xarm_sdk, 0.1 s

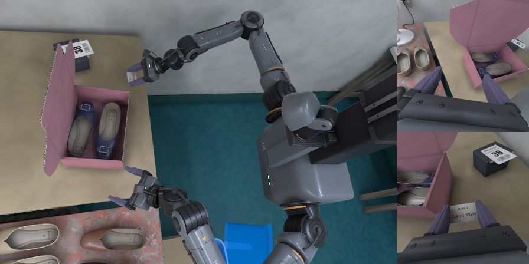R 591 -425 97, 78 10 -61, 12 -99 -1, 58. L 618 67 239, 73 -38 -57, -46 -89 0, 94. Base. Camera 625 241 1173, -27 -35 -90, -96 6 26
right.set_servo_cartesian([590.6, -425.1, 96.6, -179.5, -52.2, 6.6])
right.set_gripper_position(527)
left.set_servo_cartesian([618.0, 66.7, 239.0, 179.9, -55.1, -27.2])
left.set_gripper_position(850)
base.move(0.0, 0.0, 0.0)

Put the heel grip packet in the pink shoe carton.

right.set_servo_cartesian([594.8, -415.4, 136.6, -179.5, -51.2, 4.8])
right.set_gripper_position(488)
left.set_servo_cartesian([618.2, 66.7, 239.1, 179.9, -55.1, -27.2])
